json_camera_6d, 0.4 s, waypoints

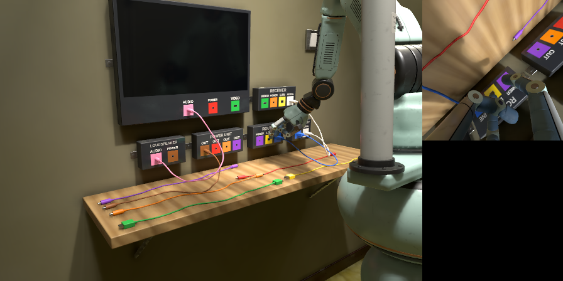R 255 -13 1220, -52 68 52, -65 -71 28, 38, tips 0 28 102, 23 13 147, -23 13 147. Base. Camera 1171, -1 -98 -22
{"arm": {"position": [0.255, -0.013, 1.220], "rotation": [-0.562, 0.188, -0.806, -0.645, -0.709, 0.285], "gripper": 0.038, "thumb": [0.000, 0.028, 0.102], "index": [0.023, 0.013, 0.147], "middle": [-0.023, 0.013, 0.147]}, "base": [0.000, 0.000, 0.000]}

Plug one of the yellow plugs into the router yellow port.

{"arm": {"position": [0.247, 0.045, 1.163], "rotation": [-0.149, 0.210, -0.966, -0.762, -0.647, -0.023], "gripper": 0.038, "thumb": [0.000, 0.029, 0.102], "index": [0.023, 0.013, 0.147], "middle": [-0.023, 0.014, 0.147]}, "base": [0.000, 0.000, 0.000]}
